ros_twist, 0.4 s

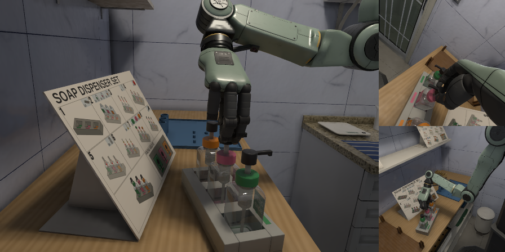R 415 270 182, 1 3 -100, -50 87 3, 14, tips 19 40 148, 31 73 149, 7 73 149, -13 51 68. Base. Camera 295 766 341, 36 -89 -28, -92 -39 4

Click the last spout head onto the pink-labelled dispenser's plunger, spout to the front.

twist: {linear: {x: 0.000, y: -0.001, z: -0.024}, angular: {x: 0.00, y: 0.00, z: 0.00}}
gripper: {position: 0.000}
thumb: {thumb_x: 0.001, thumb_y: 0.002, thumb_z: -0.002}
index: {index_x: 0.000, index_y: 0.000, index_z: 0.000}
middle: {middle_x: 0.000, middle_y: 0.000, middle_z: 0.000}
ring: {ring_x: 0.000, ring_y: 0.000, ring_z: 0.000}
cmd_vel: {linear: {x: 0.000, y: 0.000}, angular: {z: 0.000}}
